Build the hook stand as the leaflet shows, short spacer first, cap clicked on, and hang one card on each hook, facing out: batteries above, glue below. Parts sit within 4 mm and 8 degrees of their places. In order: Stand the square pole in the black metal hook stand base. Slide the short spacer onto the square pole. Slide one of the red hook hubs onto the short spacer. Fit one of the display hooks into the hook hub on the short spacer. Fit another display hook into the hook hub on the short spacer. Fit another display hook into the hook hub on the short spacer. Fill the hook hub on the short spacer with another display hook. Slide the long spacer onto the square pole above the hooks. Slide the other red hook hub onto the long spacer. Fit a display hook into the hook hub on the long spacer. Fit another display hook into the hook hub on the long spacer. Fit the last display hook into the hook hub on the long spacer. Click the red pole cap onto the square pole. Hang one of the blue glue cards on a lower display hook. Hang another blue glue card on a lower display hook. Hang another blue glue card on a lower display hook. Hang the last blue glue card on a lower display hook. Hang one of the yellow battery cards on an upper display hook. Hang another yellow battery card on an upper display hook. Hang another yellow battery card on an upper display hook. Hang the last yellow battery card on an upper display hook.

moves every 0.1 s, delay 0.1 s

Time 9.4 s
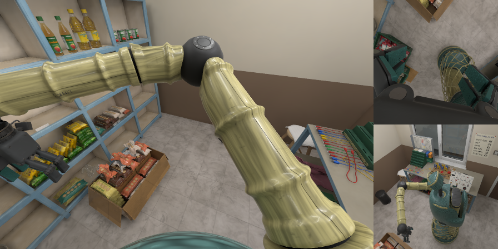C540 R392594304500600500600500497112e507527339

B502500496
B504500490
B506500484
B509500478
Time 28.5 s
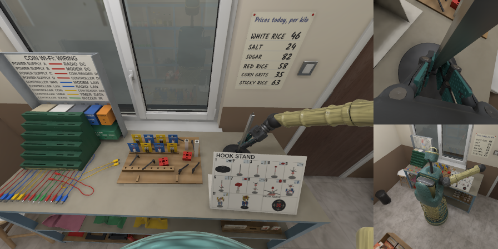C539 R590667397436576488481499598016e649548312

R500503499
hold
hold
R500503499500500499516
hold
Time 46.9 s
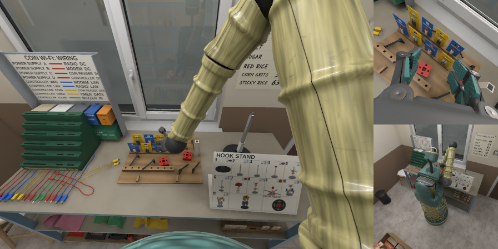C539 R471644377472571565592500539068e537490323

R485561498501510500500
R487553501501508500500e471552526
R491543504501505500500e497550529
R494534506e518547531
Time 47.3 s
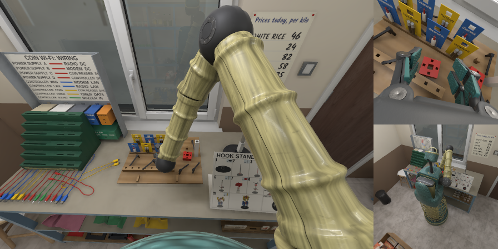C539 R465668377481569569596500526068e520513337

R497523507e522535524
R499514505500500500500e515523515
R498506502e509513508
Re504504503
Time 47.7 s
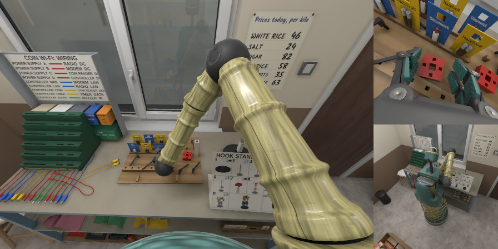C539 R464677380482569570597500525068e527529347

hold
hold
hold
R498505504
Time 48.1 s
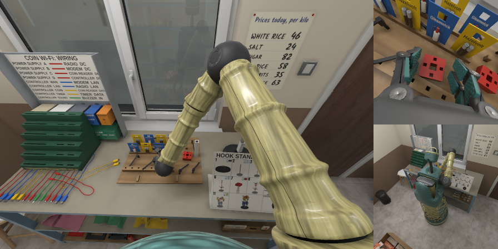C539 R463678379482569570597500525068e527530348

R497510508
R497514508
R497515506
R498513505500501500500
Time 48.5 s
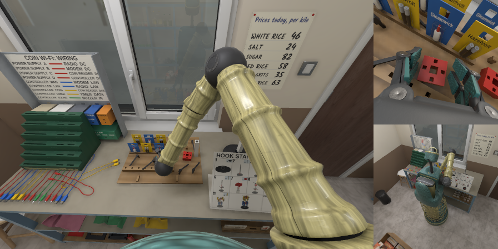C539 R462682382482569570597500525068e526534349

R499509504
hold
hold
R500499500500500500460
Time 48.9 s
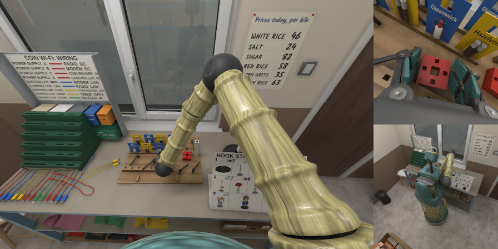C539 R462686384483569570597500524068e525538350

R500500500500500500460
R500500500500500500460
R500500500500500500490
R500500500500500500490
R500500500500500500490
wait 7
R501501500
hold
hold
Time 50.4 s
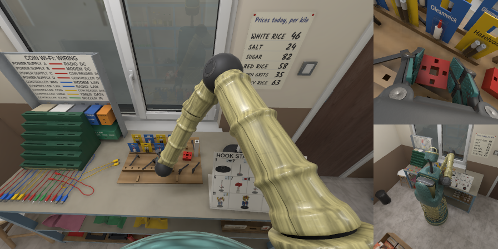C539 R462685384483569570597500524057e525538350

hold
R500491500
R500481500
R501471500500499500500
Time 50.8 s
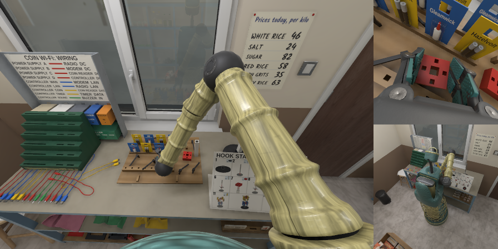C539 R462682384483569570597500524057e526534349

R504465500500497500500
R512459502500493500500
R519455502500489500500e541458486
R526448503500485500500e557455482
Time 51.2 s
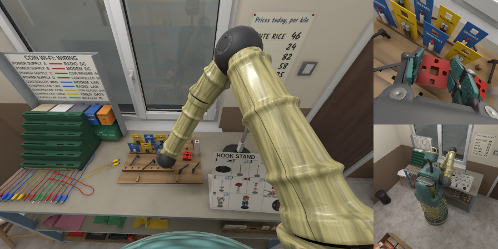C539 R466667384478569568595500532057e532522345

R532444504500482500500
R538444505500481500500
R542448505500481500500
R544455506500481501500e582475469
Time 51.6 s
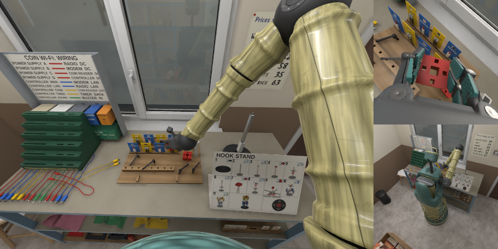C539 R480643386461569561584499555057e559502335

R546463506500482501500e582487470
R548468507500483500500e584499470
R550473507500484500500e583508469
R552475507500485500500e580515468
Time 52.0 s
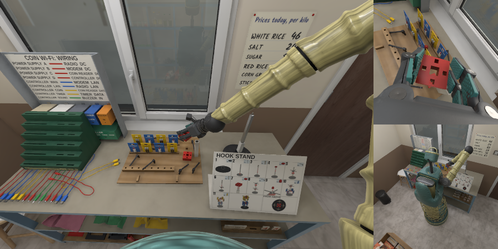C539 R501627388446569548566499575057e594496321

R553477507500485499500
R554476507500484500500
R557475508499483500500e566529465
R561474508500482500500e557529465
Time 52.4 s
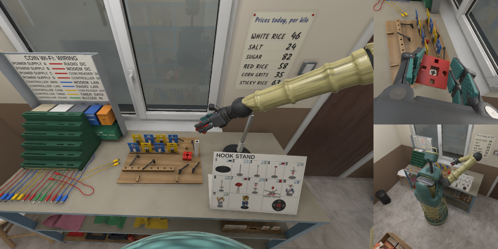C539 R524617390437569534547499588057e627504306

R561473508500481500500e549530469
R561472508500481499500e540530474
R561473508500482499500e530526480
R561472508500482500500e522522486
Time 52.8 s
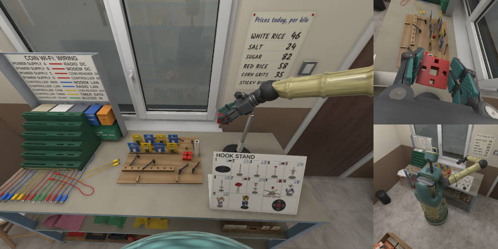C539 R550605393430570515520499598057e649516292

R558470508499482500500
R553469507499482499500
R545472506500484499500
R538479505500487500500
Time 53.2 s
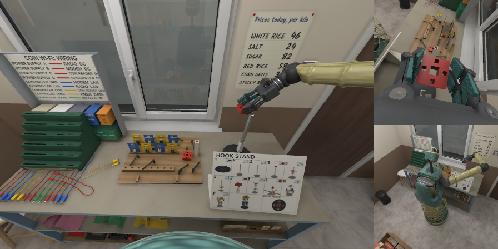C539 R577590395428569494492499600057e656523287

R528495504500490500500
R519511503499494499500
R509516502499497499500
R502513501
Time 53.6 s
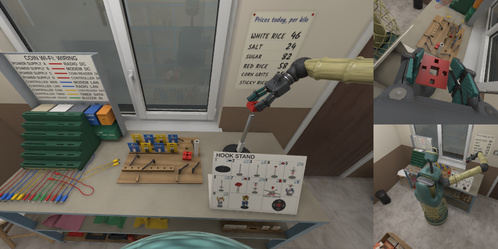C539 R586592396429569486481500598057e656526290

R499506500
hold
hold
R500500500
R500501500
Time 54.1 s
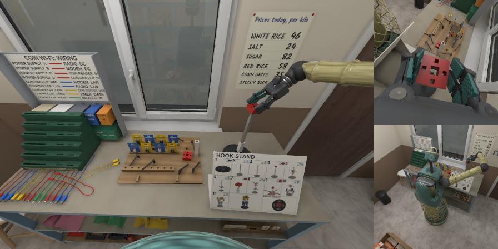C539 R586593397430570486481500598057e656527291

R499504500
R499509500
R499513500
R499514500
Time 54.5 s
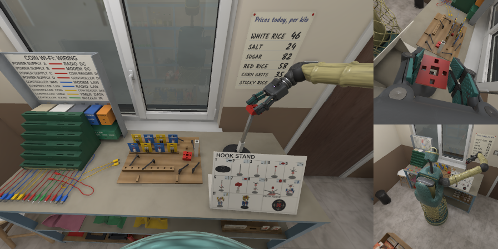C539 R586596397430570486481500598057e656528291

R499514500
R499514500
R499520499
R500527499
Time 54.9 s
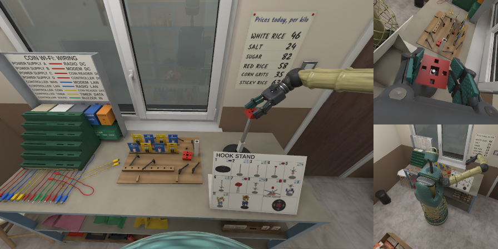C539 R586602397430570486481500598057e656530293

R500535500
R500540500
R499542499
R499543499500500500500
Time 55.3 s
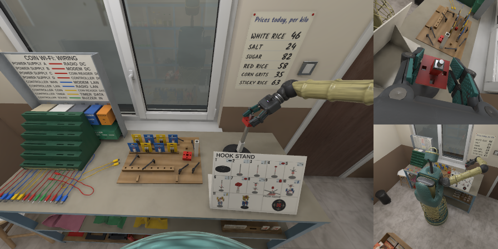C539 R586617397429569486481501598057e657535296

R500543499
R500543500
R500540500
R500536500
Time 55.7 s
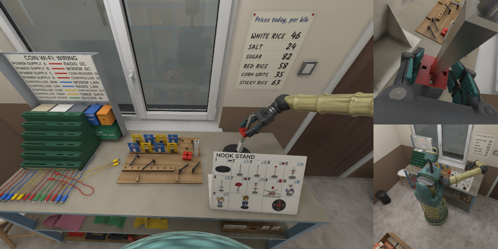C539 R586639397429569485481501598057e656545302

R500528499
R500522499
R500515499
R499509500
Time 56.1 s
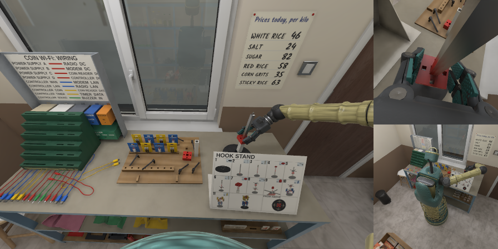C539 R586650396429569486481501598057e656549305

R499504500
hold
hold
R500501500500500500516
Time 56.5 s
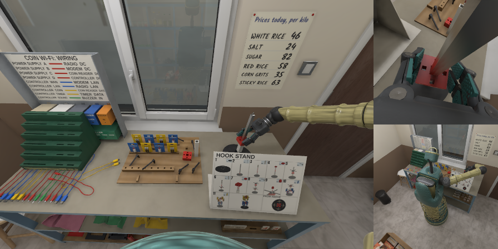C539 R587652397429569486481501598057e656550306

hold
hold
hold
hold
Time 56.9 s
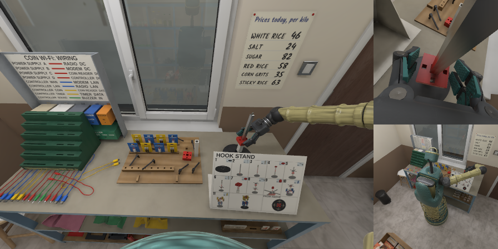C539 R587653396429569486481501598074e655550306

hold
hold
R504492501
R510484502
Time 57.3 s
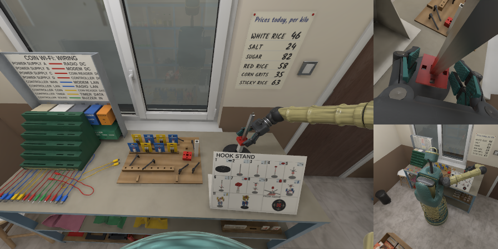C539 R587652396429569486481501598074e656550305

R515478502
R517476502
R519471505
R520467507
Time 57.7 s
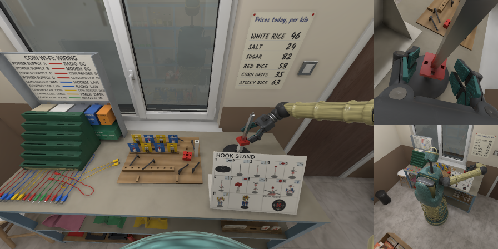C539 R593644398429569486481500598074e657547302

R514467515
R504473525500500500460
R483488535500501499460
R462503537500503498460
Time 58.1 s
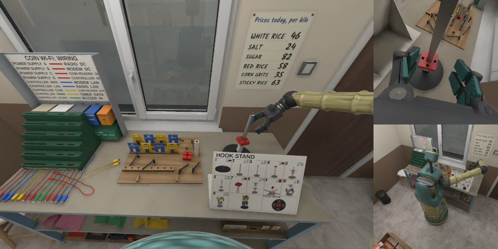C539 R599631405429569486481500598073e655543303

R446512528500505498462
R438516517501507497500
R435516511501508496500
R435514510501509496500
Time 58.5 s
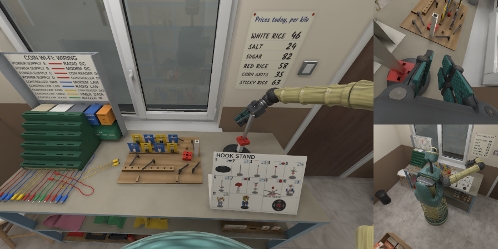C539 R579635417431572491488501599022e644542316

R434512511501509497500
R433509511501508497500
R433505510501508496500
R432505510500508496500
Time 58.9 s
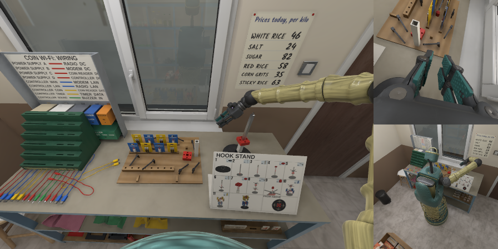C539 R551640422434575499499501600022e630537326

R434509510500509496500
R435515510500509496500
R438523510500508497500
R441530510500508497500
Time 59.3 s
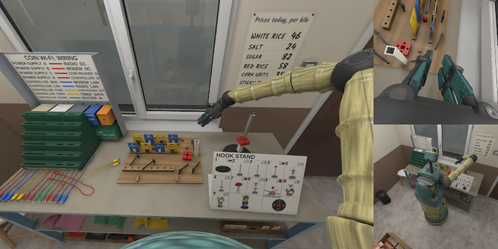C539 R522644427440580506512501599022e610532338

R444535509500508496500
R446536509500508496500
R453536507500507497500
R462535506501506498500
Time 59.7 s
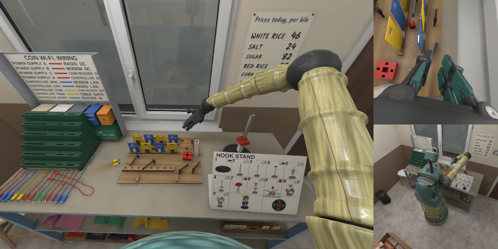C539 R495659433446583512524501597022e580538351

R474532504501504499500
R483528502
R491521501
R496514501500501500500
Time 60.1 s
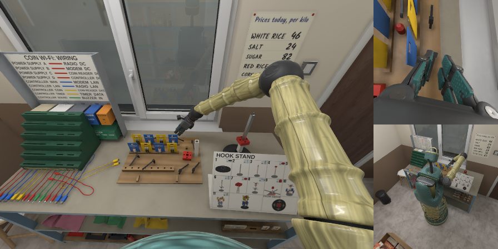C539 R485671435448584515528500596022e572545354

R498506500
hold
hold
hold
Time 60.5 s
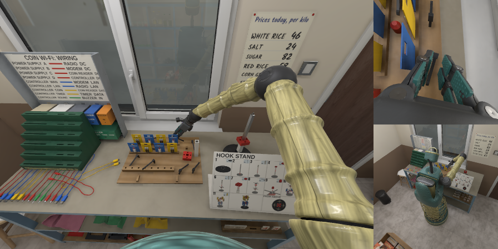C539 R484675435448584515529500596022e571547355

R498507499500500499500
R496515498
R494521500
R495521502
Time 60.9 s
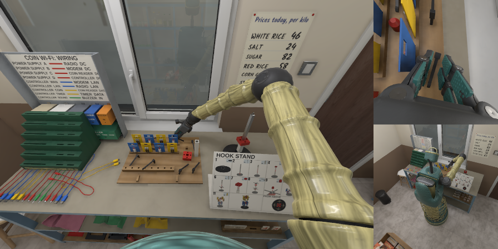C539 R483679434448584515528500596022e569549356

R496517501
R496510501
hold
R499501499
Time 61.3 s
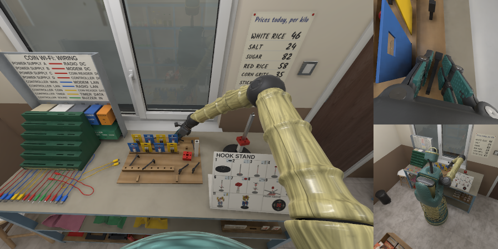C539 R481686435448584515528500596022e567556358

R500500499500500500478
hold
R500500500
hold
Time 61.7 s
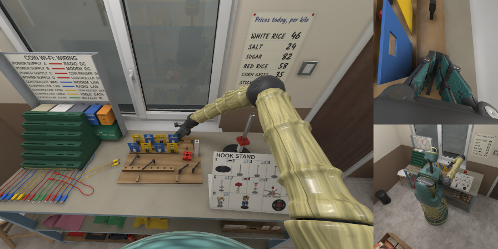C539 R481686435448584515528500596013e567556358

hold
hold
R500491500
R502480499
R511469498500499499500
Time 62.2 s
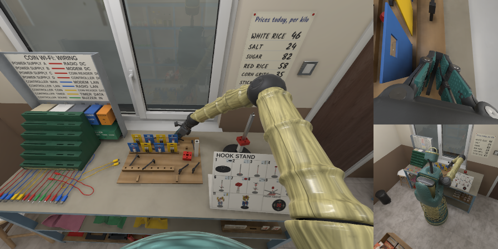C539 R481683435448584516529500596013e567555357

R522465496499497498500
R540467493499495497500
R554473491498493496500
R561475490498493495500
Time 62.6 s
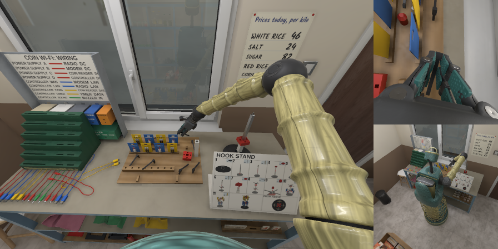C539 R494670433451586513524499597013e575542353

R563476490498493495500
R561476489499492495500
R561476489499492494500e530476481
R563476489498493494500e527475479
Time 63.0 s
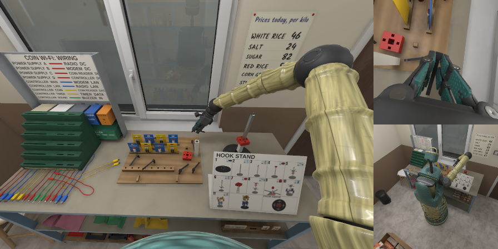C539 R521659428456590506513499599013e591532345

R562477490498493494500
R561477490499493495500
R561476490499493495500
R562476489499493494500
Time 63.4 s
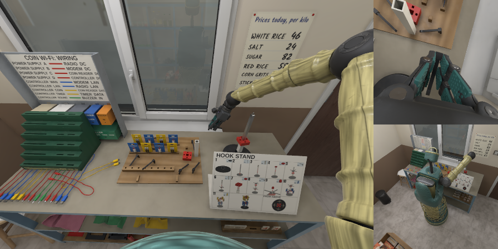C539 R548649423462593501503500600013e604523336

R562476489500493494500
R562476490500492494500
R562476490499492494500
R562476490500493494500
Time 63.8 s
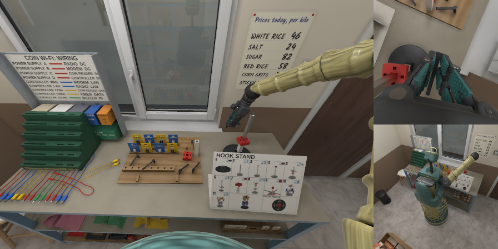C539 R575638418470595498492500600013e617516325

R561477488500493495500
R554479476500494495500
R543484463500495496500
R524491454500497497500
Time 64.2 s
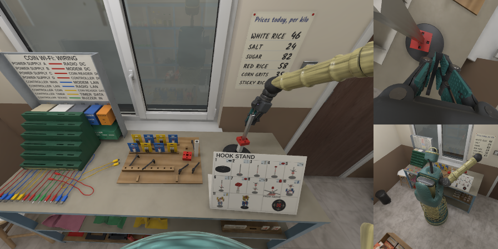C539 R601628407477597496482500598013e630509308

R506499453
R494510465
R488517480
R488516492
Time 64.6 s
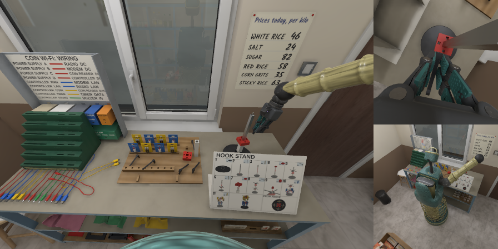C539 R602630393478598496482500598013e634504300

R492511498
R496504500
hold
hold
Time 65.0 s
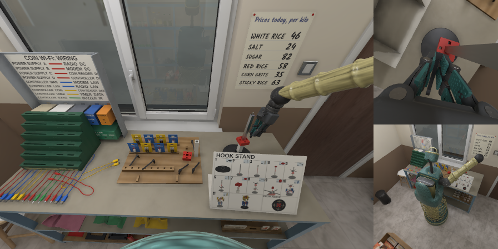C539 R599634392478598495481501598013e633505302

hold
R498505505
R498511511499500499500
R498516515
R498517516499501499500
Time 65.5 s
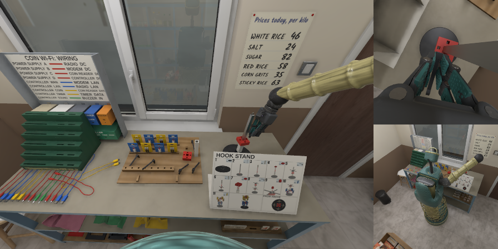C539 R599637394479598494481502598013e631507305

R499513510
R499509504
hold
R499501500
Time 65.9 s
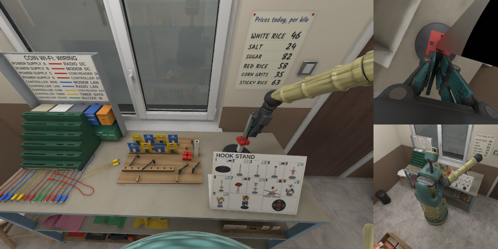C539 R598643399480598493482503598013e629511311

hold
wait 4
R499499499
hold
hold
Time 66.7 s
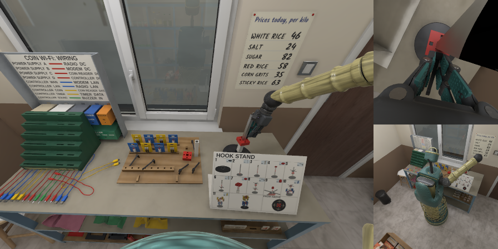C539 R598643399480598494482503598013e629511311

hold
R500500500
R501500501
R501501500
R500503500
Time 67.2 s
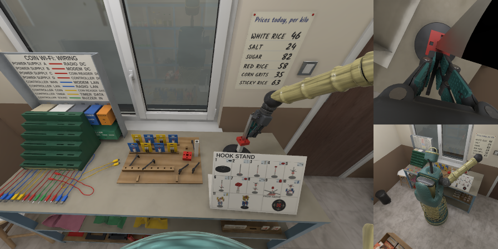C539 R598643399480598494482503598013e629511311

R499504500
R499504500
R499503500
R499503499
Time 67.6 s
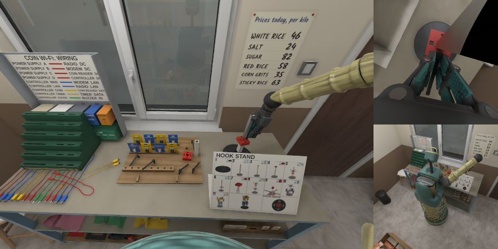C539 R598645399480598493482503598013e629512312

hold
hold
R500500500
hold
hold
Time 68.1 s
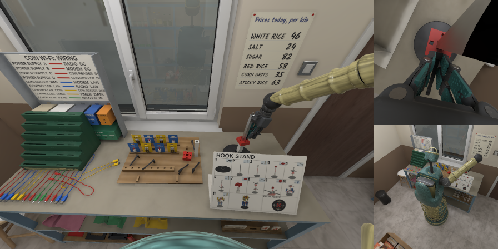C539 R599646399480598494482503598013e629513312

hold
R499503500
R499507500
R500508500
R500506499
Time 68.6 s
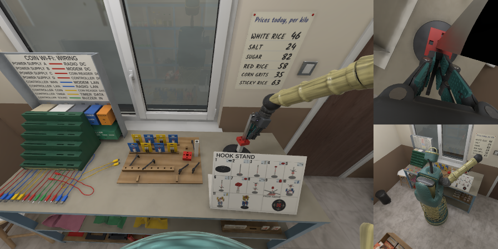C539 R598648399480598493482503598013e629514313

R500503499
hold
R499500500
hold
hold
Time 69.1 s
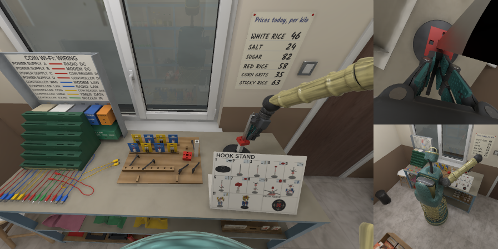C539 R599649399480598494482503598013e630515313

R500500500500499499512
hold
R499500500500500500500
hold
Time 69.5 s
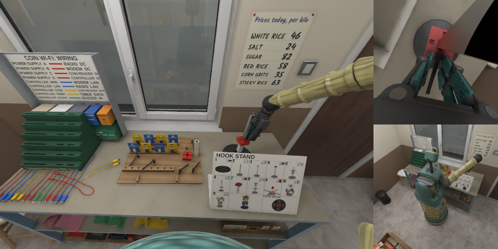C539 R599649399480598493481503598025e629514314

hold
hold
R502491501
R506482502
